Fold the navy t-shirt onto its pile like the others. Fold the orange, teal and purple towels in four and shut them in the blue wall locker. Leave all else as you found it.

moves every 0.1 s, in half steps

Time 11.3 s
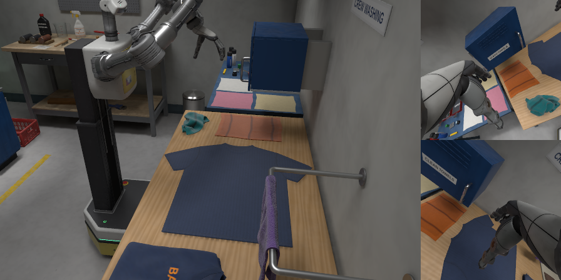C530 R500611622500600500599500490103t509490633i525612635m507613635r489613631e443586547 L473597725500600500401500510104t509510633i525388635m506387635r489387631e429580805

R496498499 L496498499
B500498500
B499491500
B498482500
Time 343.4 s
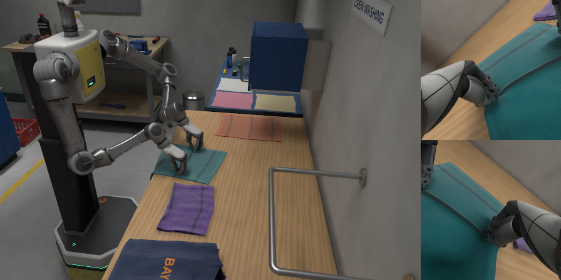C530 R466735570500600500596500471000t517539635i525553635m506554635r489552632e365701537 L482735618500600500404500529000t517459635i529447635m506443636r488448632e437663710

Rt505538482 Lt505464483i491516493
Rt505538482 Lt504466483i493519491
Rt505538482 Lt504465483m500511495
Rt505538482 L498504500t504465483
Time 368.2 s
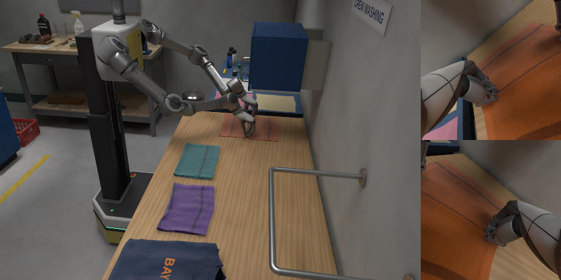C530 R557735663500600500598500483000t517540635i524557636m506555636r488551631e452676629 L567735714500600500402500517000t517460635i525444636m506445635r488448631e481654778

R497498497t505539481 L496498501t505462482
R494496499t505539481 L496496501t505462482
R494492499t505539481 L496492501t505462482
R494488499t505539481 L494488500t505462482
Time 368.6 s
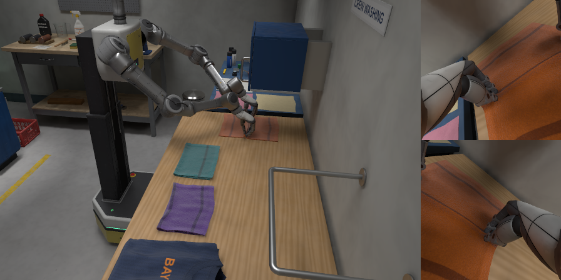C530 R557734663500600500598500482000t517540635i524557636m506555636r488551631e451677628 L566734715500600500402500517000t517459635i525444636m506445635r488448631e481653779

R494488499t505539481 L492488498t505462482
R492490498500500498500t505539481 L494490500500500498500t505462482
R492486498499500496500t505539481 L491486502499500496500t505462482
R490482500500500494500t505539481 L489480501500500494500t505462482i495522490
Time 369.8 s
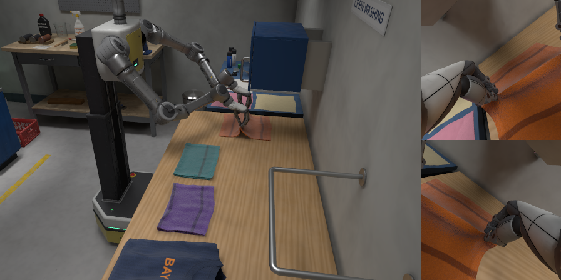C530 R548718663515599498597485483000t517540635i524557636m506555636r488551631e444682618 L557718716515599497403516517000t517458635i526445636m509446635r488449631e475653793

R469460499499500489500t505538481 L469460500500498492500t505463482e493490521
R469460500498498491500t505538481 L467458500498498491500t505463482e490492522
R469458500498500491500t505538481 L467458502499500489500t505463482
R469458500498500491500t505538482 L469458500499500489500t505463482
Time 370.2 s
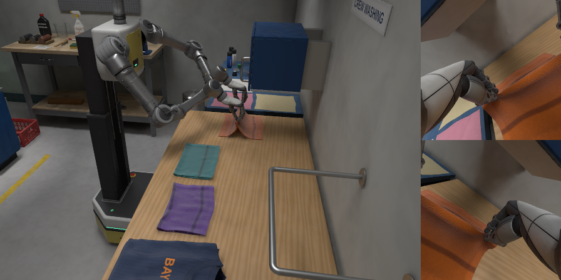C530 R542709663523597496596477484000t517540635i524557636m506555636r488551631e440684613 L551709716523597497404523516000t517458635i526445636m509446635r488449631e473651799

R471460501498500491500t505538482 L469460500498500491500t505463482
R471460499499498489500t505538482 L469460500498500491500t505463482
R471460499499498489500t505538482 L471460501499498489500t505463482
R471462499499500489500t505538482 L471462499499498489500t505463482
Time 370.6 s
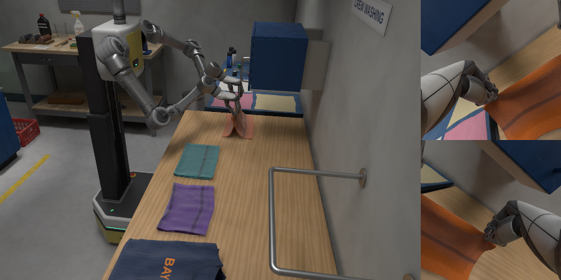C530 R537701663530595495594470485000t517541635i524557636m506555636r488551631e437686611 L545701717530595495406531515000t517458635i526445636m509446635r488449631e470650803

R473462499499500489500t505538482 L471462499499500489500t505463482e495492513
R474462498499500487500t505538482 L471462499499500487500t505463482
R474462498497500487500t505538482 L472462497499500487500t505463482
R474464498497500487500t505538482e493500486 L474464498499500487500t505463482
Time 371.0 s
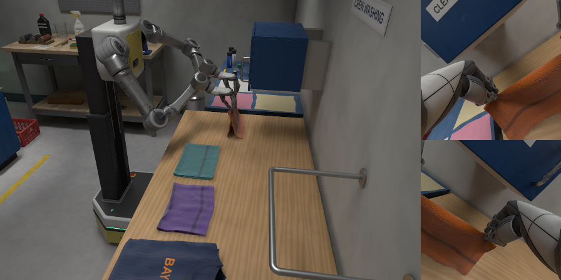C530 R532693663539592494591461486000t517541635i524557636m506556636r488551631e434688609 L540693716539592494409539514000t517458635i526445636m509445635r488449631e468650806

R478466497499498489500t505538482 L476466498499498489500t505463482
R480472497498498491500t505538482 L480472499499498489500t505463482
R486480497500500494500t505538482 L484480498t505463482
R490486498499500496500t505538482 L490486498499500496500t505463482
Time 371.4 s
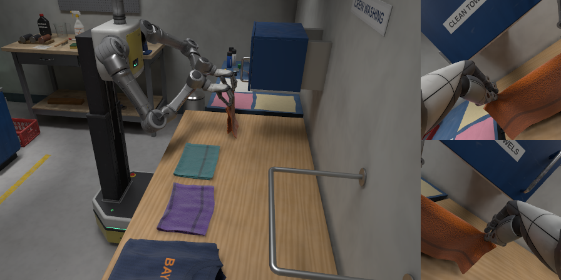C530 R529687663545589494588455487000t517541635i524558636m506556637r488551631e432688606 L537687716544589494411545513000t517458635i526445636m509445635r488449631e466650808

Rt505538482 Lt505463482
Rt505538482 Lt505463482
Rt505538482 L498498500t505463482
Rt505538482 Lt505463482
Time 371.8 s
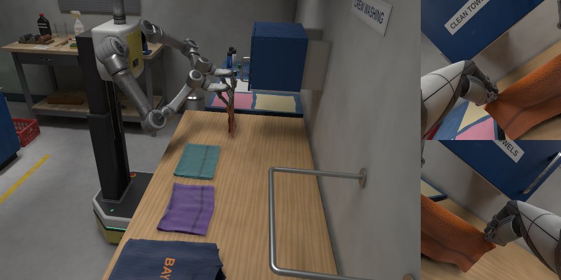C530 R529687663545589493588455487000t517541635i524558636m506556637r488551631e432688606 L537687716545589493412545513000t517458635i526445636m509445635r488449631e466651808

Rt505538482 Lt505463482
Rt505538482 Lt505463482
Rt505538482 Lt505463482
Rt505538482 Lt505463482
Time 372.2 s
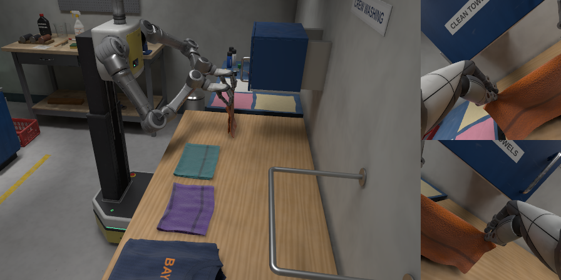C530 R529687663545589493588455487000t517541635i524558636m506556637r488551631e432688606 L537687716545589493412545513000t517458635i526445636m509445635r488449631e466651808

Rt505538482 Lt505463482
Rt505538482 Lt505463482
Rt505538482 Lt505463482
Rt505538482 Lt505463482
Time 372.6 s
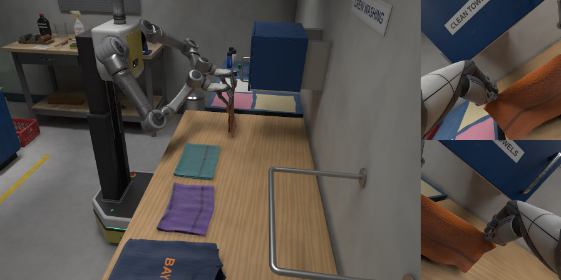C530 R529687663545589493588455487000t517541635i524558636m506556637r488551631e432688606 L537687716545589493412545513000t517458635i526445636m509445635r488449631e466651808

Rt505538482 Lt505463482
Rt505538482 Lt505463482
Rt505538482 Lt505463482
Rt505538482 Lt505463482
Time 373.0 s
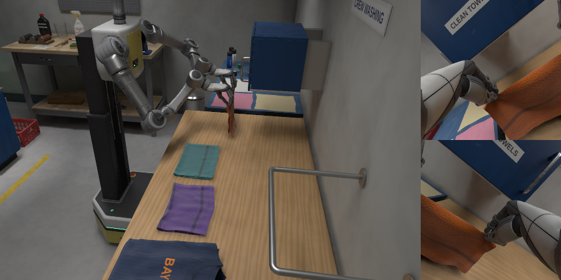C530 R529687663545589493588455487000t517541635i524558636m506556637r488551631e432688606 L537687716545589493412545513000t517458635i526445636m509445635r488449631e466651808

Rt505538482 Lt505463482
Rt505538482 Lt505463482
Rt505538482 Lt505463482
Rt505538482 Lt505463482
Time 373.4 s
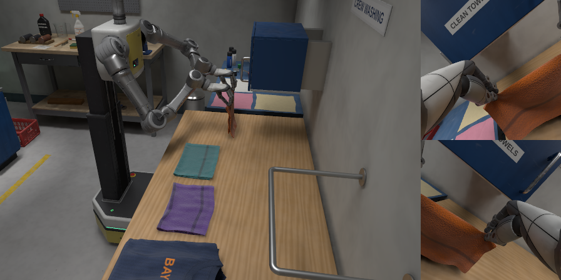C530 R529687663545589493588455487000t517541635i524558636m506556637r488551631e432688606 L537687716545589493412545513000t517458635i526445636m509445635r488449631e466651808

Rt505538482 Lt505463482
Rt505538482 Lt505463482
Rt505538482 Lt505463482
Rt505538482 Lt505463482
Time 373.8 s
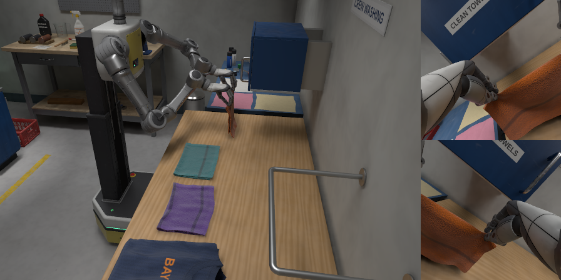C530 R529687663545589493588455487000t517541635i524558636m506556637r488551631e432688606 L537687716545589493412545513000t517458635i526445636m509445635r488449631e466651808

Rt505538482 Lt505463482
R497500495t505538482 L497500495t505463482
R499502489t505538482 L498502491t505463482
R500506485t505538482 L499506487t505463482
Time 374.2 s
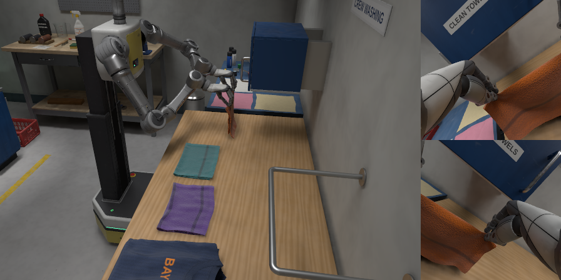C530 R529688662545589493588455487000t517541635i524558636m506556637r488551631e432688605 L537688715545589493412545513000t517458635i526445636m509445635r488449631e466651807

R498514483t505538482 L498512483500500498500t505463482
R489522485500500498500t505538482 L489520485t505463482e501514488
R475526494501500496500t505538482 L474526496501500496500t505463482e490518498
R460530502500500494500t505538482 L462530505500500494500t505463482e478524505
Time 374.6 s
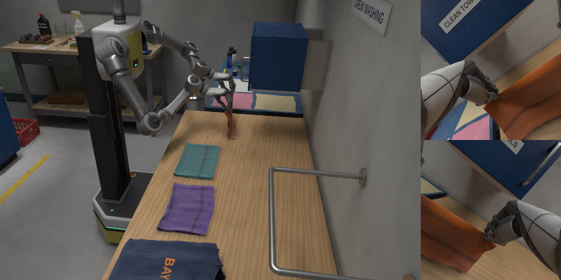C530 R526693660546588494587453487000t517541635i524558636m506556637r488551631e427690603 L534693713546588493413547513000t517458635i526445636m509445635r488449631e465654806

R453530507500500494500t505538482 L453532507t505463482
R451530506500500494500t505538482 L451530506500500494500t505463482
R453530505498500493500t505538482e458518494 L453530505500500492500t505463482
R455530505498500491500t505538482e461516492 L455528505499500489500t505463482
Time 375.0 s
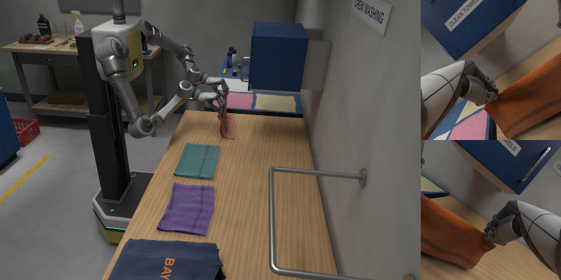C530 R516699661551586492585448488000t517542635i524558636m506556637r488551631e417694602 L524699715551586493415552513000t517458635i526445636m509445635r488449631e459661808

R455528505499500489500t505538482e458516494 L455528505499500489500t505463482
R453528505499500489500t505538482e456514495 L453528505499500489500t505463482
R453528507499500489500t505538482m499487493e456512495 L453526505498500491500t505463482
R455528505500500490500t505538482 L455528505498500491500t505463482
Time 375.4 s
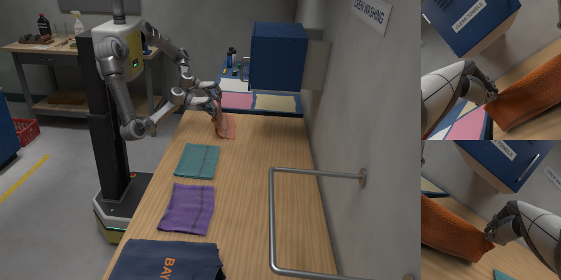C530 R507705663558581492580442488000t517542635i524559637m504553635r488551631e407698601 L515705716557582491419558512000t517458635i526445636m509445635r488449631e451667809

R458530504499500489500t505537481 L457530506499500489500t505463482
R460532504499500489500t505536481 L459532506499500487500t505463482e470520503
R459534506499500489500t505536482m501498499 L459534506499500487500t505463482e473518501
R460534504499500489500t505536482 L460534504499500489500t505463482e473522499
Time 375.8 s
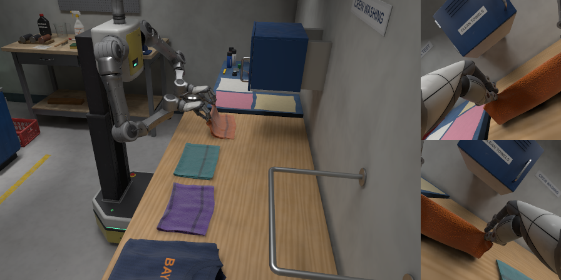C530 R499712664564576490575435489000t517543635i524559637m505546632r488551631e398699600 L506712718564576491425565511000t517458635i526445636m509445635r488449631e444672810

R460534504499500489500t505536482 L460534504499500489500t505463482e471522499
R460534504499500487500t505536482i496476489m500497498 L460534504499500489500t505463482e471522499
R460536504499500487500t505536482 L460534504499500487500t505463482e472520497
R460536504499500489500t505536482 L460534504499500487500t505463482
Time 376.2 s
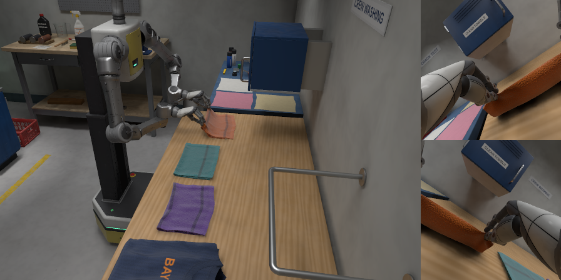C530 R491720665571570490569428489000t517543635i525559637m505546631r488551631e391701599 L498720719571570490431571511000t517457635i526444636m509445635r488449631e438676810

R460534504499500489500t505536482 L460534504499500487500t505463482
R460534504499500487500t505536482m501498499 L461534507497500487500t505463482
R462536503499500487500t505536482 L461536507499500489500t505463482
R466536504499500489500t505536482 L466536504499500489500t505463482
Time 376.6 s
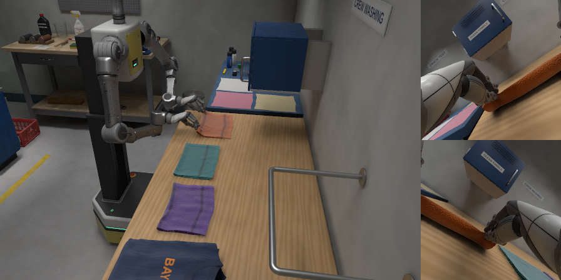C530 R483727666577563489562422490000t517543635i525559637m506546632r488551631e385701600 L490727720576563489437577509000t517457635i526444636m509445635r488449631e432681808

R472534503498500493500t505536482 L472534503498500491500t505463482
R479528501499500496500t505536482 L479528503500500494500t505463482e494512490
R485520500t505536482i495475489 L485520500t505463482
R492510500500500498500t505536482 L492510500t505463482
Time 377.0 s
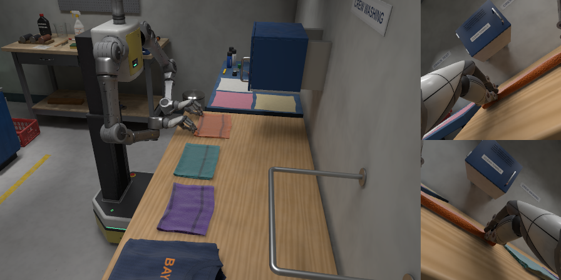C530 R479733667579560488560420491000t517544635i526560637m506546632r488551631e383702601 L487733720579560488441580509000t517457635i527444636m509445635r488449631e429684806

Rt505536482m499497498 Lt505463482
R498500500t505536482 Lt505463482
Rt505536482 Lt505463482
Rt504535482 Lt505463482
Rt504535483 Lt505463482
Rt504531485i494477490m500498499r500502501 Lt504467484i494520491m497510495r500498501
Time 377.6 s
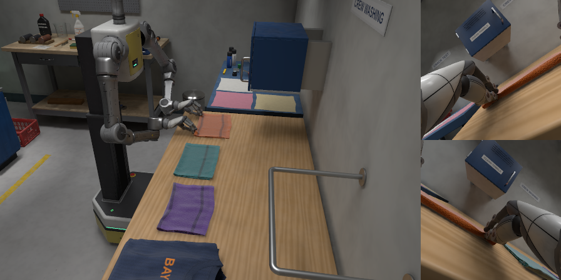C530 R479733667579560488559420491000t518545635i526560637m505546632r488551631e383702601 L487733721579560489440580509000t517457635i527444636m509445635r488449631e429684806

R498496500t501514493i497490495m501510502r500509501 Lt501484492i497505497m498500498r500490501
Rt498490499i498508498m501519503r500522502 L498496500t498508498i499489499m498486500r500483501
R498496500t497483500i497514499m500524504r500522500 L498494500t497517500i500483500m499480501r500480500
R498494500t496475501i498516498m501517502e507498496 Lt497520500i499482500m498481501
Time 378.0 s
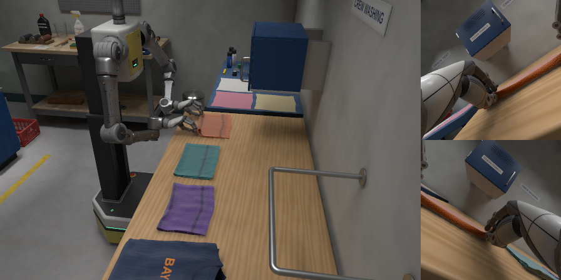C530 R479733667579560488559420491009t517540633i526567636m506563634r488570633e383702601 L487732721579560489440580509013t516463633i525435636m507433635r488432632e429684806

Rt497484501i499510500m501513501 L498496500t498513500i499488499m499491500r500491499
R499496498t499493500i499503500 L498496500t499504500i500496499
R498496500m500504500 L498496500
R498496500 L499494498t500502501m500501500
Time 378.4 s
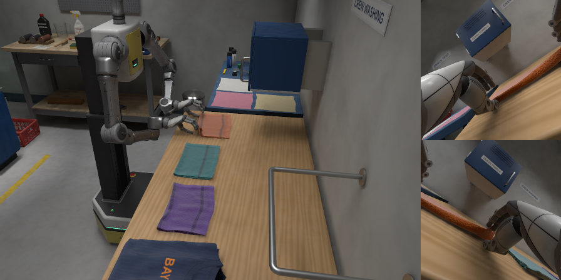C530 R479732667579560488559420491034t515526634i525576636m507576635r488576632e384701600 L487732721579560489440580509034t515474634i525424635m506424635r488424631e429684806

R498496500
R498496500t500500501 L498496500
Rt500501500 Lt500499500
Rt500501500
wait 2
